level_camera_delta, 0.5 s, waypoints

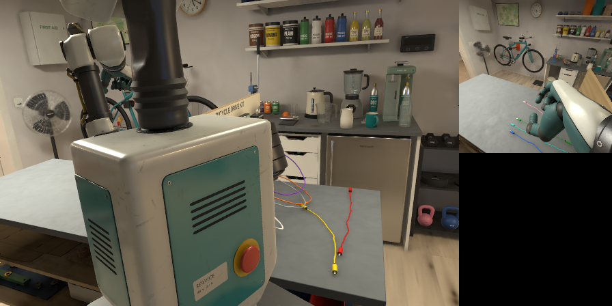R -356 85 960, -50 80 34, 30 -20 93, 12, tips 17 28 106, 18 66 108, 6 43 74, -10 41 66, -22 39 60. Base. Camera 560, -2 29 96, 100 5 0

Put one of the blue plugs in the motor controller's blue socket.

R500500499500500500499t500500500i500499500m500500500r500500500l500500500 B583548500
